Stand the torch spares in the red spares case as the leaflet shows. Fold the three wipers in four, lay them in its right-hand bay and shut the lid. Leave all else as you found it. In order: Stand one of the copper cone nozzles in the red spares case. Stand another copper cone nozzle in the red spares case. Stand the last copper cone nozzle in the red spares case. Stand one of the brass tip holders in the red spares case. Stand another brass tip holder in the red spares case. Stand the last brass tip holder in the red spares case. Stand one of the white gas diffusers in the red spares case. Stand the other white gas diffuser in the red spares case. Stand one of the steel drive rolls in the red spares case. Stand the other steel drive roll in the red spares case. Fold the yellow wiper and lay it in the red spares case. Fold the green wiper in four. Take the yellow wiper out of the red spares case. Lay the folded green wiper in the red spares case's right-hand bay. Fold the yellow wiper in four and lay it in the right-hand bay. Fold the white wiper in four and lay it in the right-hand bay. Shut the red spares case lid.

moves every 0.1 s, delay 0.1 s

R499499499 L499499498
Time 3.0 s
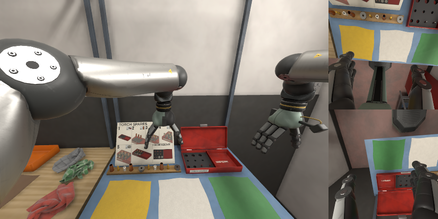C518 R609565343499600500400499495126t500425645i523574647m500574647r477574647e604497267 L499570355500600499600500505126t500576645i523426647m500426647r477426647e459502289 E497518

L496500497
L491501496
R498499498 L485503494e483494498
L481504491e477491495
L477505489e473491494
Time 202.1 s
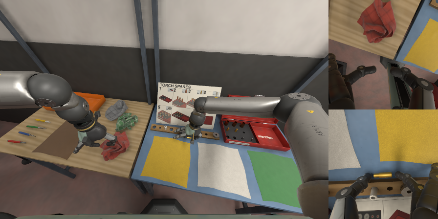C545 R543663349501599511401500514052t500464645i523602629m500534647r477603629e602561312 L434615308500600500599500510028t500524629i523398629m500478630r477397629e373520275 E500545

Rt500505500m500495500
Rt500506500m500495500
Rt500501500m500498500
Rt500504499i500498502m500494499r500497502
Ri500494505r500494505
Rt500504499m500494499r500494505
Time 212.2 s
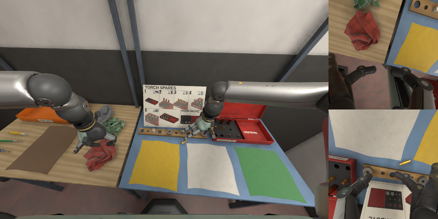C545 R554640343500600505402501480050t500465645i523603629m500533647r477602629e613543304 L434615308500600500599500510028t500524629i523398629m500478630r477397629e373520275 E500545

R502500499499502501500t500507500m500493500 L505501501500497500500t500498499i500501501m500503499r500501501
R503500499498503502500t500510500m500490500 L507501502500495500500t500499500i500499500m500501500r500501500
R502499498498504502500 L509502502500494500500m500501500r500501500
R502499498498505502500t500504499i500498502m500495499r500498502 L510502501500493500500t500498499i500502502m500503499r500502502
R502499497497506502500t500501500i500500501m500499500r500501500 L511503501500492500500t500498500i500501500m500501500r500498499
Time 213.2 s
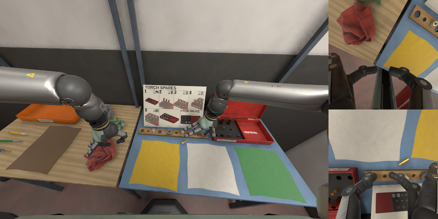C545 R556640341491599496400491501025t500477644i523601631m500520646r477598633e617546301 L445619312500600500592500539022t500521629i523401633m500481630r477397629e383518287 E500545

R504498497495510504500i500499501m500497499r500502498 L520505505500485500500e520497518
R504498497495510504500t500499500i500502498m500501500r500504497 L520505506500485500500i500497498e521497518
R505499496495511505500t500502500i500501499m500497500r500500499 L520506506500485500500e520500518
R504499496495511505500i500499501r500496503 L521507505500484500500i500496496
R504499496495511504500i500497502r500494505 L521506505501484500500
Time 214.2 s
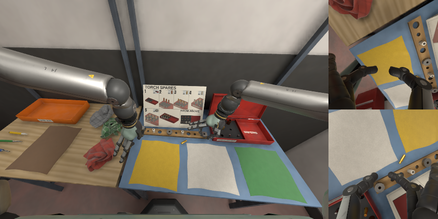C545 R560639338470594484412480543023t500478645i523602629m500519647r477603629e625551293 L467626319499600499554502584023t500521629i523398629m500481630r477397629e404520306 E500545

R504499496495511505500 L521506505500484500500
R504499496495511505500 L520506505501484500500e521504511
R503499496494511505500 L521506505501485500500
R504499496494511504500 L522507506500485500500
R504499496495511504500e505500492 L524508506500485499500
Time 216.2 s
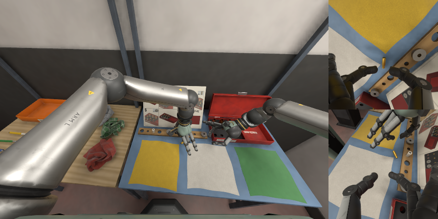C545 R567638332430571491478490597024t500478645i523603629m500520647r477603629e640559268 L527649338503600495449505586023t500521629i523398629m500481630r477397629e461547319 E500545

R502498497497506503500 L505520501
R501499497497505502500 L502519500
R500499498498504502500 L500516499501500499500
R500499498499503502500 L499513499
R500499498499503501500 L498509499
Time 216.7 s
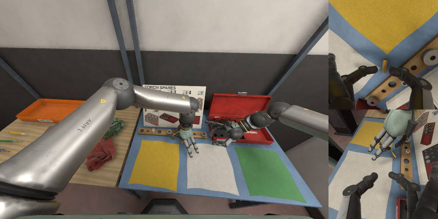C545 R568637331426567495487494599024t500478645i523603629m500520647r477603629e641560265 L528659338503600495448505585023t500521629i523398629m500481630r477397629e464554319 E500545

R499499498 L499504499
hold
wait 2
L499500499
L498502499
L498504500
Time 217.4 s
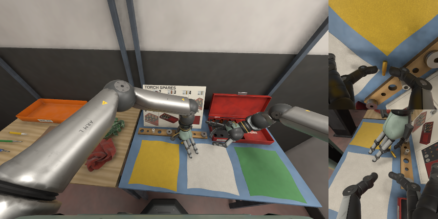C545 R568637331426567495489495599024t500478645i523603629m500520647r477603629e641560264 L528661338503600496448505585023t500521629i523398629m500481630r477397629e464555319 E500545

L498505500
L499504500
L499504500
L499504500
L498504499
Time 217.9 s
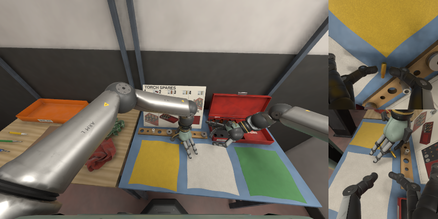C545 R568637331426567495489495599024t500478645i523603629m500520647r477603629e641560264 L528664339503600496448505585023t500521629i523398629m500481630r477397629e465557319 E500545

L498504499
L499504499
L500504499
L499504498
L499504498
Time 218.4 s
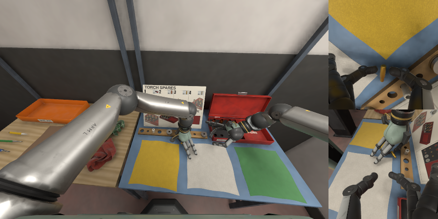C545 R568637331426567495489495599024t500478645i523603629m500520647r477603629e641560264 L528667339503600496448505585023t500521629i523398629m500481630r477397629e466559318 E500545

L499504499
L499503499
L499498499
Lt500500501
hold
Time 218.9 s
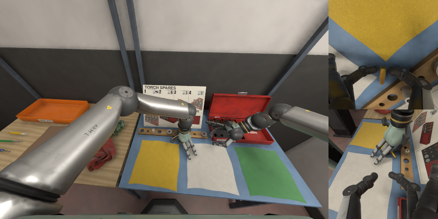C545 R569638331426567495489495599024t500478645i523603629m500520647r477603629e641560264 L528668339503600496448505585022t500521629i523398629m500481630r477397629e466559319 E500545

hold
L499499498
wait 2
L499500499
hold
L499501499
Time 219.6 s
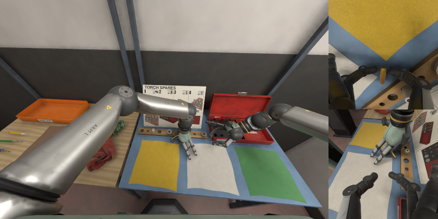C545 R568637331426567495489495599024t500478645i523603629m500520647r477603629e641560264 L528668339503600496448505585022t500520628i523398629m500481630r477397629e466559319 E500545

hold
L500500499
hold
Lt500501501
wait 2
Lt500497500m500503500
Lt500496500m500505500
hold
Lt500496500m500505500
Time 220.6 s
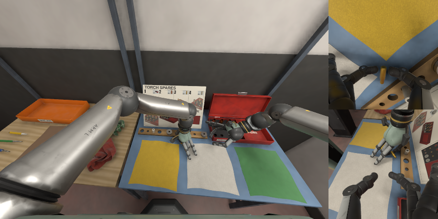C545 R568638331426567495489495599024t500478645i523603629m500520647r477603629e641560264 L528668339503600496448505585017t500518628i523398629m500484630r477397629e466559318 E500545

Lm500505500
Lt500497501m500505500
Lt500497501m500502500
Lt500501500i500500501m500502499r500501501
Lt500499499i500503503m500505497r500505505
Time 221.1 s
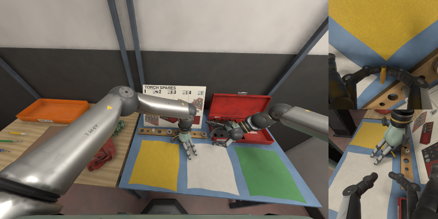C545 R568637331426567495489495599024t500478645i523603629m500520647r477603629e641560264 L528668339503600496448505585009t500515629i523398629m500488631r477397629e466559318 E500545

Lt500499498i500506505m500506496r500506505
Lt500497498i500506505m500507496r500506505
Li500506505m500506498r500506505
Li500506505r500506505
L498500499t500497499i500507505m500506498r500506505
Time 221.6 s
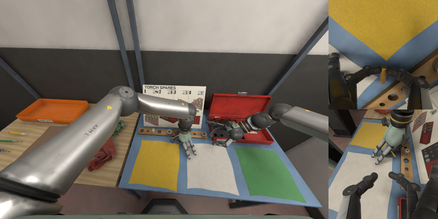C545 R568637331426567495489495599024t500478645i523603629m500520647r477603629e641560264 L528668339503600496448505585008t500515628i523403634m500489630r477404635e466559318 E500545

Lm500506497r500507505
hold
Lt500496499i500507504
hold
hold
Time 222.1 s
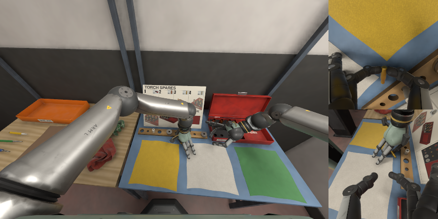C545 R568637331426567495489495599024t500478645i523603629m500520647r477603629e641560264 L528668339504600494448507585008t500515629i523407636m500490630r477407637e465560319 E500545

L499500500i500507504m500507497r500505503
hold
hold
L498501500i500507504r500507504
hold
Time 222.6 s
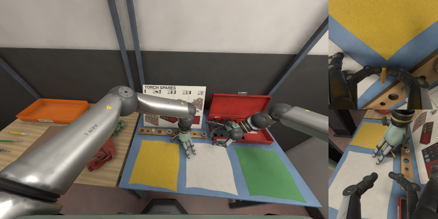C545 R568637331426567495489495599024t500478645i523603629m500520647r477603629e641560264 L528668339504600494448507585008t500515629i523409638m500490631r477409638e466559319 E500545

hold
L498498500501500501500
L498496500502500501500t500495498r500507504
L498495500i500506503r500507504
L499494499i500505503r500507504
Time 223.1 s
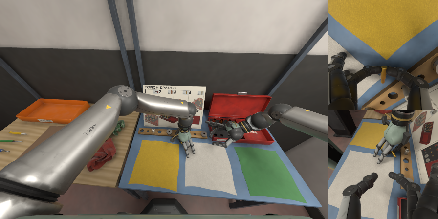C545 R568638331426567495489495599024t500478645i523603629m500520647r477603629e641560264 L528666339503600495448506585008t500515629i523415641m500490631r477414641e465558319 E500545

L499493499
L499494499i500504502r500504502
L499496499i500504502
Li500504502
Lr500502501
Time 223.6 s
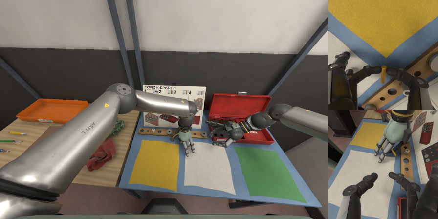C545 R568637331426567495489495599024t500478645i523603629m500520647r477603629e641560264 L528664339503600496448505585008t500515629i523422645m500490631r477421645e465557319 E500545

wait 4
L498499499
hold
hold
hold
R498499499 L499497498
R497499499 L499495498
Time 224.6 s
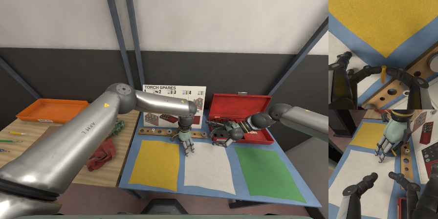C545 R568637331426567495489495599024t500478645i523603629m500520647r477603629e641560264 L528664339503600496448505585008t500515629i523422645m500490631r477422645e465557319 E500545

R496499499 L499494498
R496499499 L498493498
R496499499 L498492497
R495499499 L499491496
R494499500 L499492496500501499500
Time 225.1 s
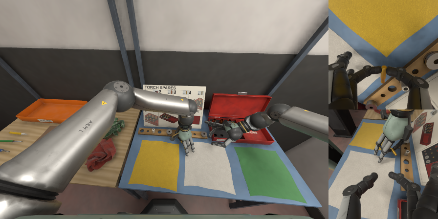C545 R567637331426567495489495599024t500478645i523603629m500520647r477603629e641560265 L528660338503600496448505585008t500515629i523422645m500490631r477422645e463555319 E500545

R493499500500500501500 L499494496501502497500
R493500499 L498496497501502496500
R492500499 L498498498502503495500
R491499500 L499498497502503494500
R491499499 L498498497502503493500
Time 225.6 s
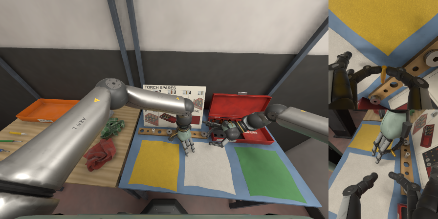C545 R563638331425566495489494599024t500478645i523603629m500520647r477603629e640561266 L528659337511599498452507588008t500515629i523422645m500490631r477422645e456554321 E500545

R492499499500500501500 L498498497502504493500
R492500499 L498498497502504493500
R492500500 L499498497502503493500
R491499500 L498498497502503494500
R491499500 L498498497502504494500
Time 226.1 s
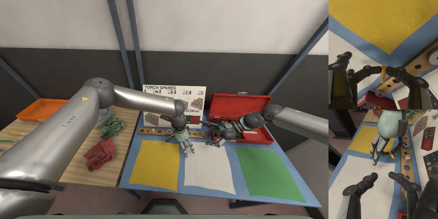C545 R559638332424565495489495599024t500478645i523603629m500520647r477603629e640562267 L528658336523597501459509591008t500515629i523422645m500490631r477422645e446554322 E500545

R491499500500500501500 L498498497502504493500
R491499499 L498498497502504493500
R491500499 L498498497502503493500
R491500500 L498498496503503493500
R491499500 L499498496503504493500
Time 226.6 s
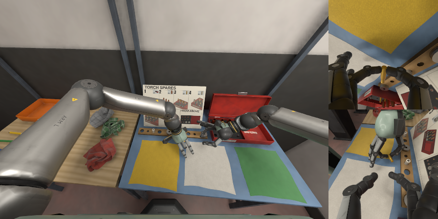C545 R555638332424565495489495599024t500478645i523603629m500520647r477603629e639563269 L528657335535594503467509594008t500515629i523422645m500490631r477422645e437556322 E500545

R491499499500500501500 L499498497502504494500
R492500499 L498498497502504494500
R492500500 L498499496502504493500
R491499500 L498499497502503493500e485502498
R491499500 L498498497502503493500
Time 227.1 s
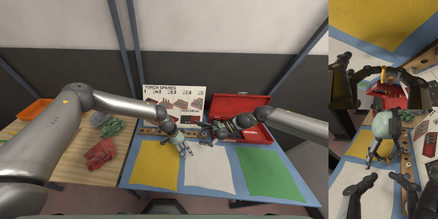C545 R550638332423564495489495599024t500478645i523603629m500520647r477603629e638563271 L528657333546588504474509596008t500515629i523422645m500490631r477422645e428558321 E500545

R492499499500500501500 L498497497502504493500
R491500499 L498498496502504493500
R491500499 L499498496502503494500
R492500499 L498499497502503494500
R492501499 L498499497502504493500
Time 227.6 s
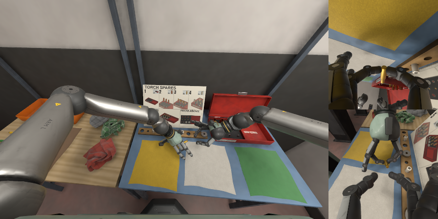C545 R546639332423563495489495599024t500478645i523603629m500520647r477603629e638564273 L528656332557582504482507598008t500515629i523422645m500490631r477422645e421561319 E500545

R492502499 L498498497502504493500
R492502499 L499498497502503494500
R493502499 L499499497502503495500
R495502499 L499499497502502495500
R496502499 L499498498502502495500
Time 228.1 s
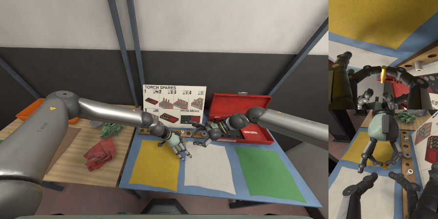C545 R543640332423563495489495599024t500478645i523603629m500520647r477603629e637566274 L528655331566575504488505599008t500515629i523422645m500490631r477422645e415565317 E500545

R495502498 L499498498501502496500
R496502498 L498499498501502497500
R497501499 L498499498501502497500
R497500499e498498505 L499499498
R497500499 L499499498501501498500
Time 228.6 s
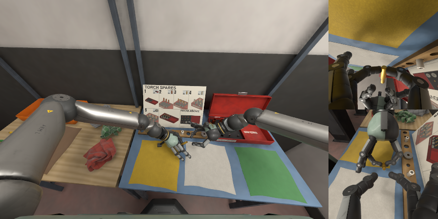C545 R541641332423563495489495599024t500478645i523603629m500520647r477603629e636566276 L528655331570571503492504600008t500515629i523422645m500490631r477422645e412566316 E500545

hold
hold
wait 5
R497499499
R496500499501501500500
R496500498502501499500
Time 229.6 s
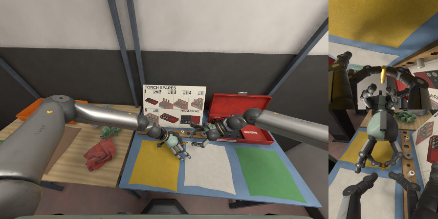C545 R541642332423563495489495599024t500478645i523603629m500520647r477603629e636566276 L528655330571571503493503600008t500515629i523422645m500490631r477422645e412567316 E500545

R496500498502502498500
R494501499502502497500
R493502499502502497500
R493502499502502498500
R493503498502502498500
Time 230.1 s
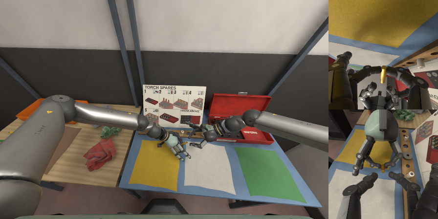C545 R538643332425566500492491599024t500478645i523603629m500520647r477603629e636566276 L528655330571571503493503600008t500515629i523422645m500490631r477422645e412567316 E500545

R493504498
R493504498
R493504499
R493504499
R494504499
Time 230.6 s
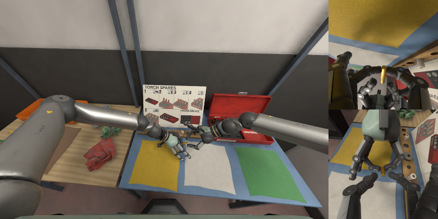C545 R535646332426567502493490599024t500478645i523603629m500520647r477603629e635568277 L528655330571571503493503600008t500515629i523422645m500490631r477422645e412567316 E500545

R495504498
R496503498
R496501499
R497500499
hold
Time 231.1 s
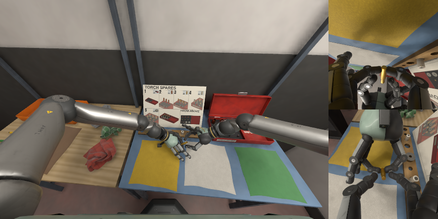C545 R533647332426567502493490599024t500478645i523603629m500520647r477603629e634569278 L528655330571571503493503600008t500515629i523422645m500490631r477422645e412567316 E500545

hold
R499500499t500502500m500498500
R499502499t500503499i500499501m500497499
R498503499t500504499i500495504m500495499r500497502
R498502500t500501500i500500501m500499500r500500499
Rt500503499i500498502m500496499r500499501
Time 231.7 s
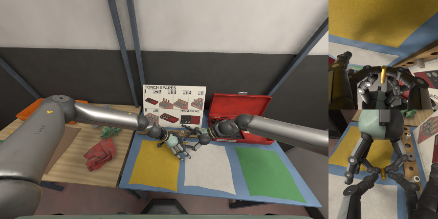C545 R532649332426567502493490599018t500481645i523600631m500517646r477601631e634570279 L528655330571571503493503600008t500515629i523422645m500490631r477422645e412567316 E500545

Rt500500501i500503498m500501501r500502498
hold
hold
hold
Rr500502498
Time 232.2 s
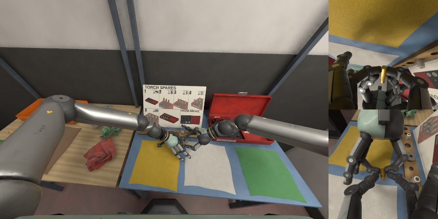C545 R532649332426567502493490599018t500481645i523603629m500517647r477598633e634570279 L528655330571571503493503600008t500515629i523422645m500490631r477422645e412567316 E500545

Rt500503500m500498500r500504496
R498500499t500506500m500495500
hold
R498500498t500506500m500495500
Rt500501500m500494500
Rt500503498m500496498
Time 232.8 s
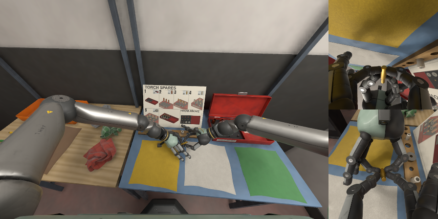C545 R532649332426567502493490599010t500486646i523603629m500513647r477598633e633570279 L528655330571571503493503600008t500515629i523422645m500490631r477422645e412567316 E500545

Rt500506497i500497502m500491496r500502498
Rt500508497i500493506m500490495r500498502
Rt500508497r500495504
Ri500494505m500490496r500495504
Ri500494505r500495504
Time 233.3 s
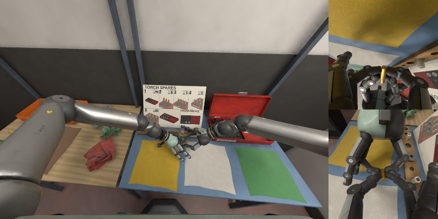C545 R532649332426567502493490599008t500486645i523597634m500512647r477595636e633570279 L528655330571571503493503600008t500515629i523422645m500490631r477422645e412567316 E500545

Ri500494505r500496503
Ri500493505r500497502
hold
hold
Ri500498501r500499501
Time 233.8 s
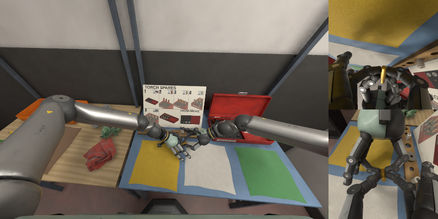C545 R532649332426567502493490599008t500486645i523589640m500512647r477589640e633570279 L528655330571571503493503600008t500515629i523422645m500490631r477422645e412567316 E500545

hold
hold
Ri500497502
hold
hold
Ri500499500
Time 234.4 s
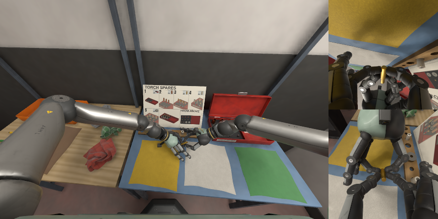C545 R532649332426567502493490599008t500486645i523585642m500512647r477587641e633570279 L528655330571571503493503600008t500515629i523422645m500490631r477422645e412567316 E500545

hold
hold
Ri500498501
Ri500496502
hold
hold
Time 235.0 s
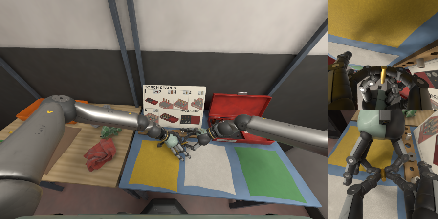C545 R532649332426567502493490599008t500486645i523582643m500512647r477587641e633570279 L528655330571571503493503600008t500515629i523422645m500490631r477422645e412567316 E500545

hold
Ri500498501
Rt500504498m500493497
Rt500501500i500500499m500498500
Rt500499500i500501499m500501500r500501500
hold
Rt500499500i500501500m500501500
Rt500499500
Rt500497500m500502500r500499501
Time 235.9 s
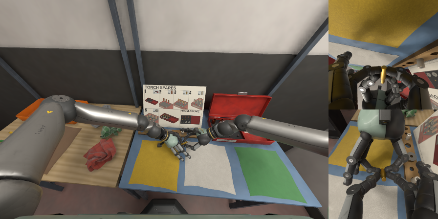C545 R532649332426567502493490599012t500485645i523581644m500514647r477588641e633570279 L528655330571571503493503600008t500515629i523422645m500490631r477422645e412567316 E500545

hold
hold
Rr500499500
hold
Rr500501499
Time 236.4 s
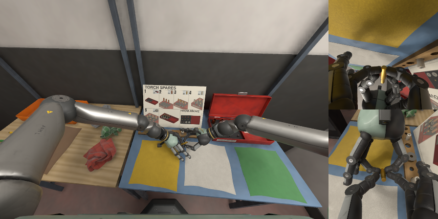C545 R532649332426567502493490599016t500482645i523581644m500516647r477584643e633570279 L528655330571571503493503600008t500515629i523422645m500490631r477422645e412567316 E500545

Rr500503498
R499498499
R498497499
hold
Ri500511494r500509494
Ri500514492r500514490
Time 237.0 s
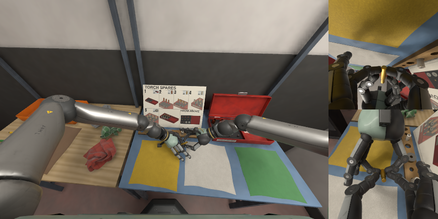C545 R532649332426567502493490599016t500482645i523581644m500516647r477583643e633570279 L528655330571571503493503600008t500515629i523422645m500490631r477422645e412567316 E500545

Ri500513491r500512492
Ri500509493r500515489
Ri500505496
Rt500503500i500509492m500496500r500508493
Rt500506500m500494500
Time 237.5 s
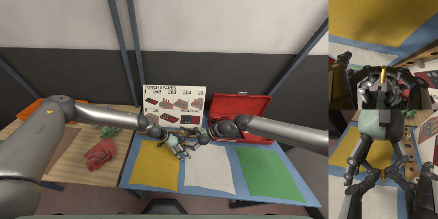C545 R532649332426567502493490599016t500482645i523594636m500516647r477599633e633570279 L528655330571571503493503600008t500515629i523422645m500490631r477422645e412567316 E500545

hold
Rt500506500m500494500
Rt500503498i500505496m500494497
Rt500505497i500502498m500489495r500500499
Rt500506497i500497502m500488494r500496503
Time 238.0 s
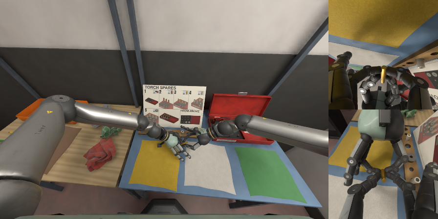C545 R532649332426567502493490599009t500486646i523599633m500512648r477599632e633570279 L528655330571571503493503600008t500515629i523422645m500490631r477422645e412567316 E500545

Rt500508497i500494505m500488495r500494505
Ri500494504r500495504
Ri500497502r500497502
hold
Ri500495503r500498501
